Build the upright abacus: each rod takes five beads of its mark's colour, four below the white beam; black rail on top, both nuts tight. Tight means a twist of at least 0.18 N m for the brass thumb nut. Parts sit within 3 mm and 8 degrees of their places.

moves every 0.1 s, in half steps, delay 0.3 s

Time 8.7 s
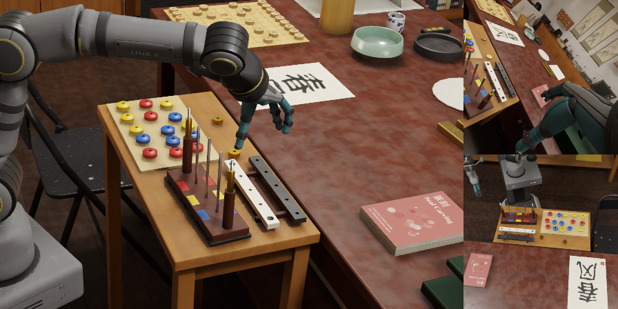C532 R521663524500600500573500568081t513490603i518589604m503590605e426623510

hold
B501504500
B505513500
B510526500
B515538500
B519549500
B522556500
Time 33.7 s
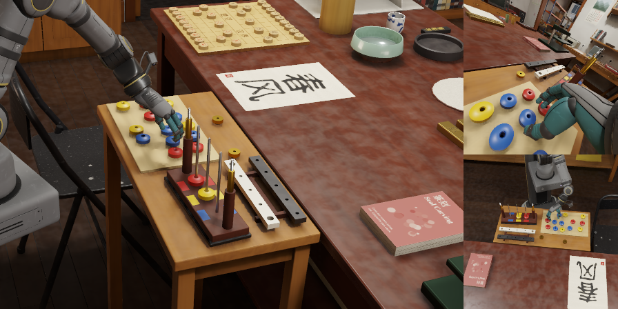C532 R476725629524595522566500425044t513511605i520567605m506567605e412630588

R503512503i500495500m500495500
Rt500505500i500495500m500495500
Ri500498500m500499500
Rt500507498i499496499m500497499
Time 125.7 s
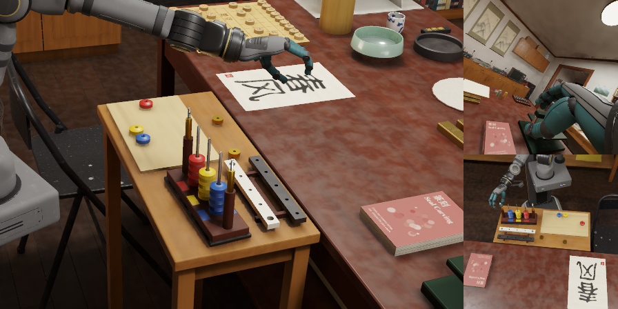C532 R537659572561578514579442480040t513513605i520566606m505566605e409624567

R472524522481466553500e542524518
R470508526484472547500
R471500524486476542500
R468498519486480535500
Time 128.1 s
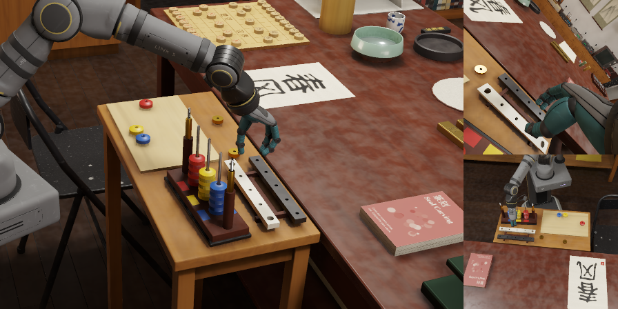C532 R522708583487599495592514537037t513514605i520565606m505564605e429636576

R500538500
R500518500
hold
hold
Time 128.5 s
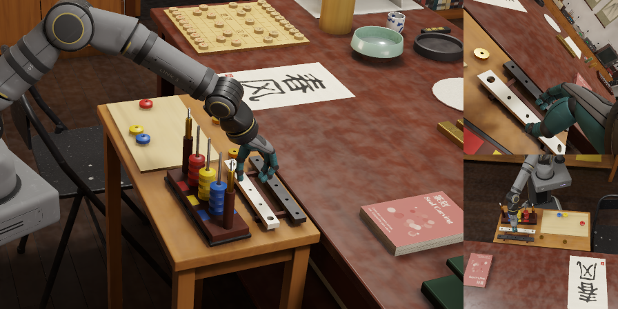C532 R522723582487599494592514537037t513514605i520565606m505564605e434641576

hold
R500510500
R500522500
R499532502502500501500
R499530502t500503500i500497500m500497500
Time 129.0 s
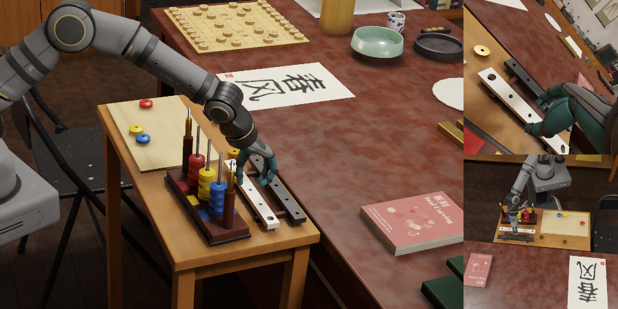C532 R522725582487599494592514537037t513514605i520565606m505564605e435641576

R500522500t500505500i500494500m500495500
R500512500t500505500i500494500m500495500
Rt500505500i500494500m500495500
Rt500505500i500495500m500495500
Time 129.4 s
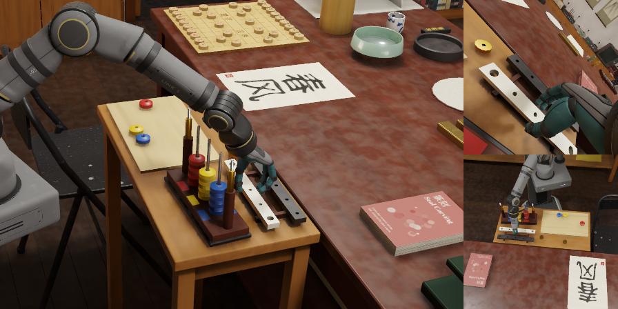C532 R522730583487599495592514537035t513516605i520563606m505563605e436643575

Rt500501500i500498500m500499500
Rt500505499i500497499m500499499
Rt500509497i500495498m500497498
R500496500t501511497m500496498
R500480500i499495499
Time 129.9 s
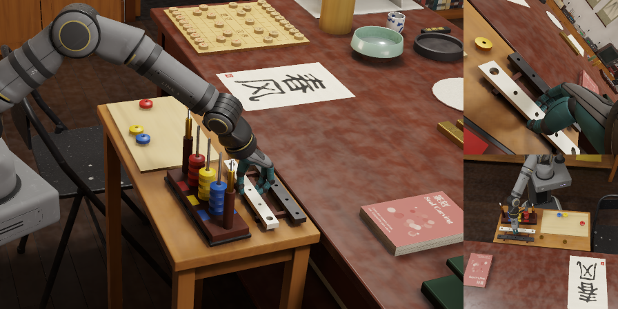C532 R522731583487599495592514537025t513520605i520557606m505557605e437643575

R500460500t501510498i499494499m500495499
R494436498
R489418494
R477400488500498500500
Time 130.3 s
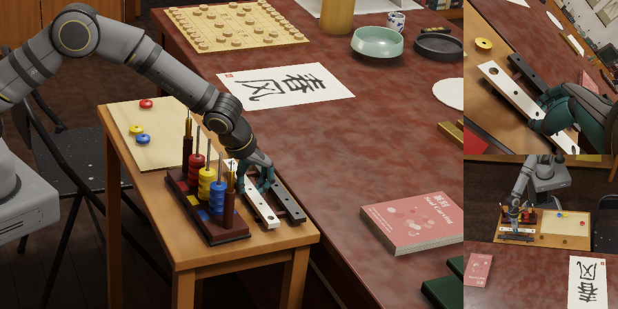C532 R522730583487599495592514537022t513522604i520557605m505557605e436643575

R468386483500496500500
R460378481499494502500
R454376479499494502500
R447382474499494502500
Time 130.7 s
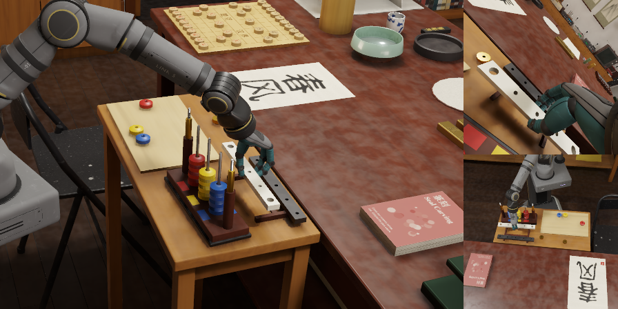C532 R521717582487599495592514537022t513522604i520556606m505557605e431638575

R438390471500494500500
R431410467
R430434469499496502500
R447474476
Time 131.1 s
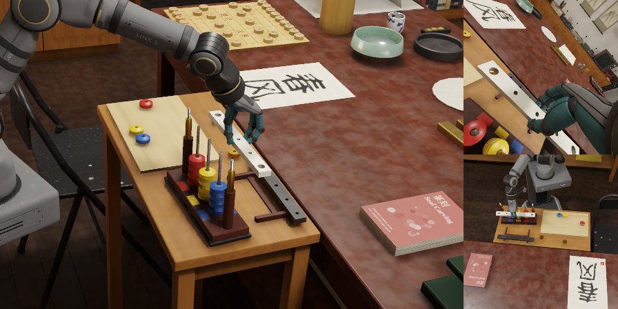C532 R513696578488599495590514540022t513522604i520556606m505557605e420629572

R469508486
R487520494
hold
hold
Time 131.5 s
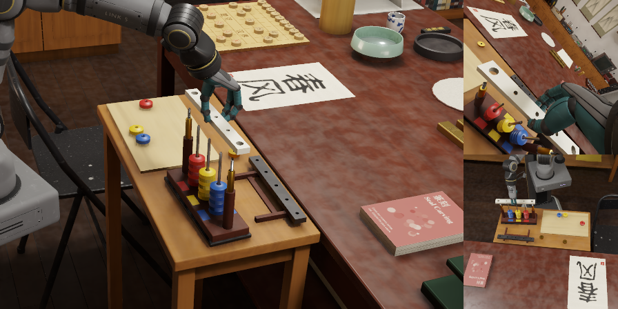C532 R500683572488599494589513543022t513522604i520556606m505557605e406623567

hold
R502504501501502496500
R502510501503502492500
R502514501503502492500
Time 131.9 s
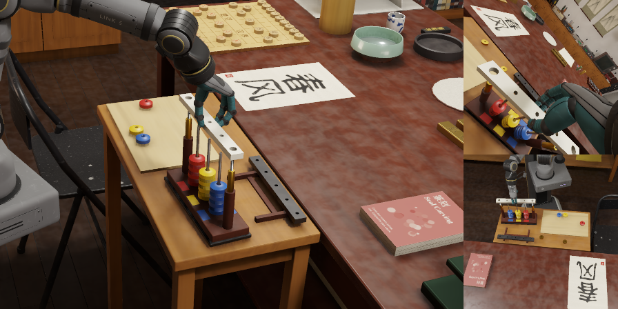C532 R499685572487599494589514543022t513522604i520556606m505557605e406623567

R502516501
R502518501
R502520501
R502520501
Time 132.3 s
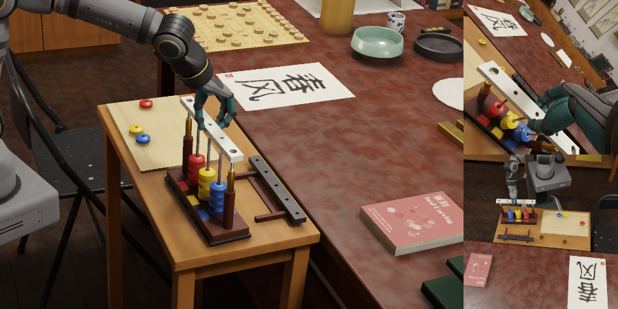C532 R499687572491599495590510542022t513522604i520556606m505557605e405623567

R502518501501500498500
R500518500
R500518500t502510497i499494498
R500518500
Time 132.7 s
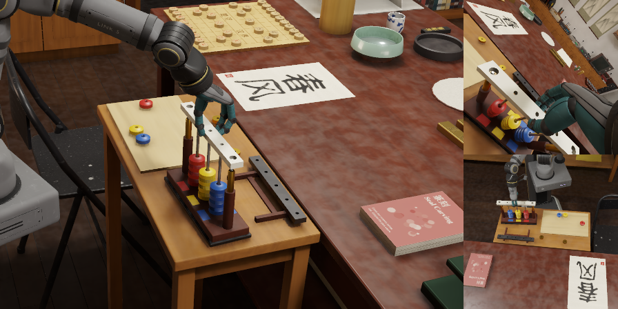C532 R500691572491599495590510542022t513522604i520556606m505557605e406623567

R502520501
R502524501
R502530501
R500540500
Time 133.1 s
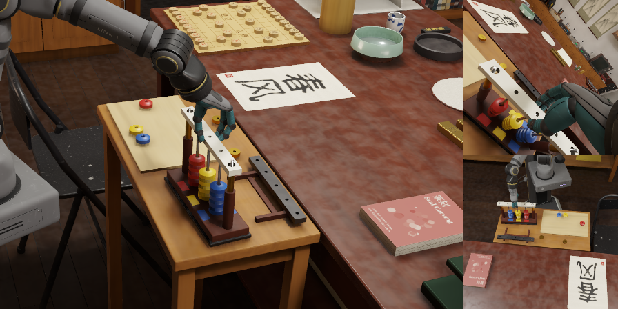C532 R500694572492600496590509542022t513522604i520556605m505556605e406623567

R500546500
R500544500
R500536500t501508499i500496499m500497499
R502522501t500503500i500499500m500499500
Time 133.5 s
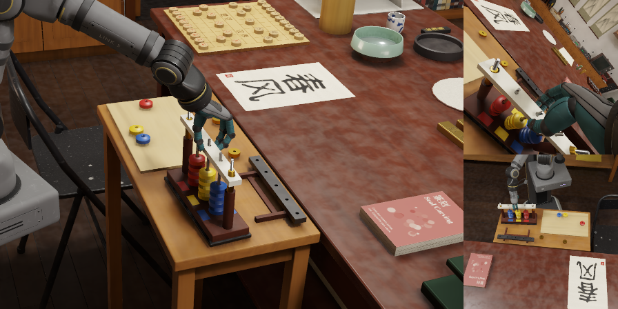C532 R500700572492600496590509542022t513522604i520556605m505556605e408624567

Rt500499500i500501500m500501500
Ri500501500m500502500
Rt500498500i500502500m500502500
Rt500498500i500503500m500503500
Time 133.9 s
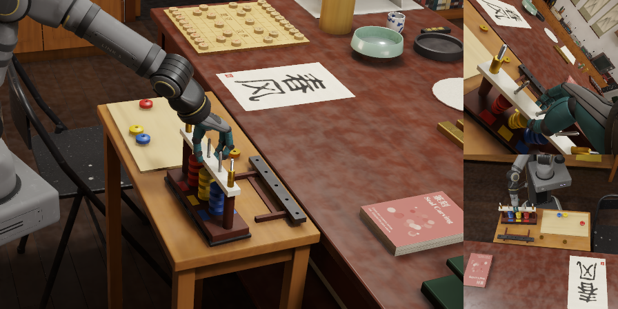C532 R500706572492600496590509542023t513521604i520556605m506557605e410624568

Rt500496500i500505500m500505500
hold
Ri500503500m500503500
Ri500502500
hold
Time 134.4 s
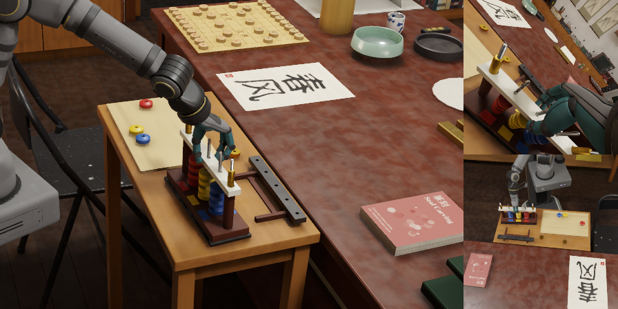C532 R500706572492600496590509542030t513518604i520560605m506560605e410625568

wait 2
R500478500
R500456500
R500434500
R502426501
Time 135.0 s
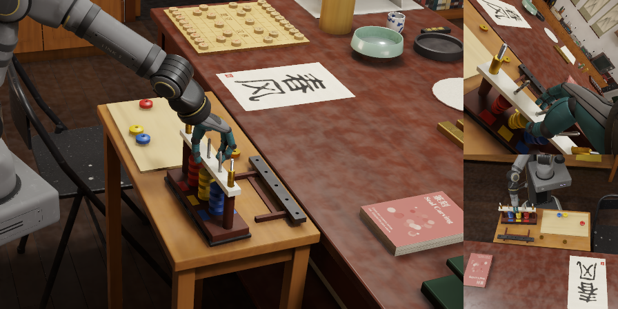C532 R500706572492600496590509542035t513516604i520564605m506563605e410625568

R500422506
R494426517t500497500i500502500m500503500
R480446548t500495500i500504500m500504500
R467470580500502500500
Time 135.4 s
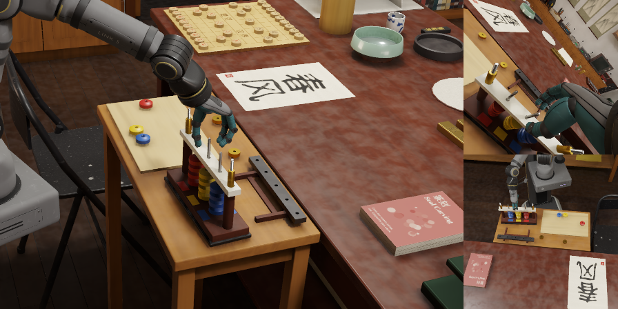C532 R500694572492600496590509542035t513516604i520564605m506563605e407623567

R456490608500504500500
R452498619501506498500
R451504623501506496500
R452508621503506497500
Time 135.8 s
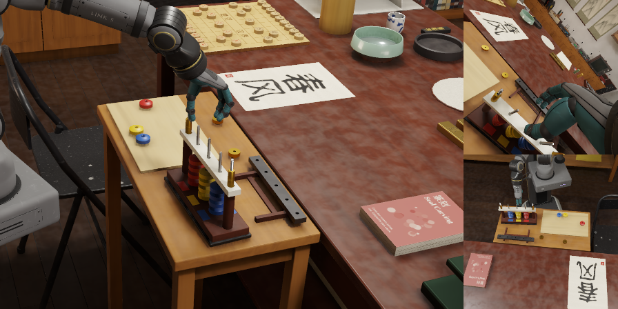C532 R496686581492600496591509541043t513512604i520567605m506567605e401622566

R452514621503506497500
R450520620503506499500
R450526620501508498500
R450532618501508496500
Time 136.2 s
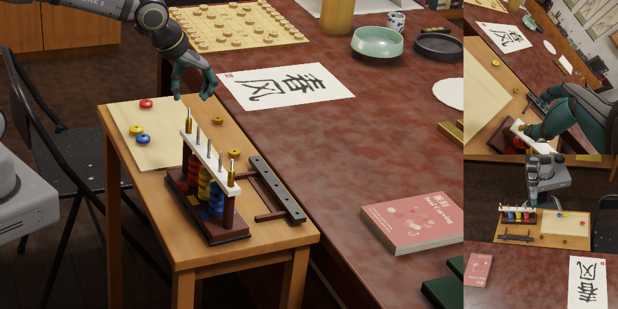C532 R487686603494600497592507538044t513511604i520567605m506567605e395621566

R453538617503508497500
R454542615503506497500
R455548611503506497500
R455554611503506497500
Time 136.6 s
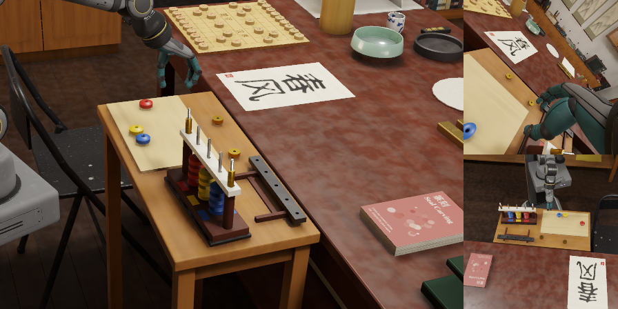C532 R478691624496600497594505534044t513511604i520567605m506567605e396621569

R456560608503508497500
R456562608503508497500e517526577
R457564604501508496500
R456566601501506496500
